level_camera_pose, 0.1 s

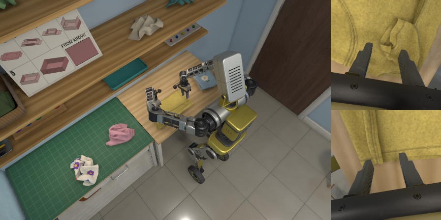R 130 1482 998, 11 96 -26, -62 27 73, 44. L -98 1480 872, 24 96 -15, 62 -27 -73, 44. Base. Camera 2303, -2 86 50, 100 3 0
R533870500511596474438527573044 L476870468524596485562473427044 B500500500

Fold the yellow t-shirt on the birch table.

R530865503505598481436517575050 L473865471518598492564482425049
